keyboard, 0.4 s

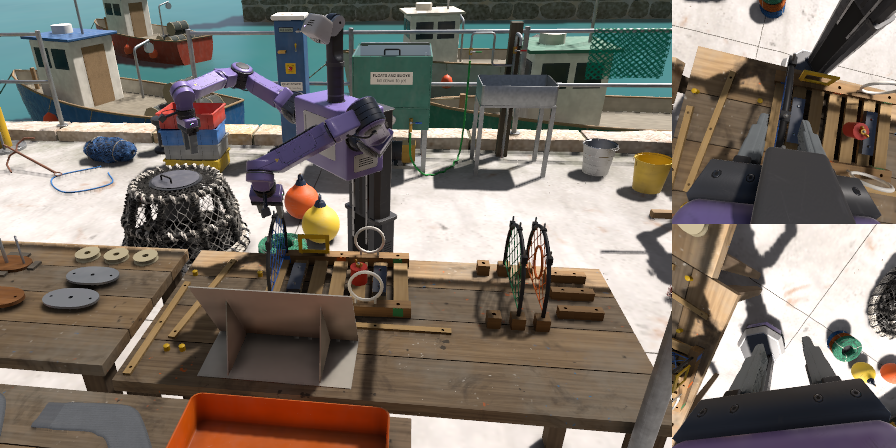R -574 688 1974, 0 100 0, -58 0 82, 50. L -219 749 1521, 4 86 50, 100 1 -9, 44. Base. Camera 1033, -1 46 89, 100 2 0

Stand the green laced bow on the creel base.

L> r7 s4
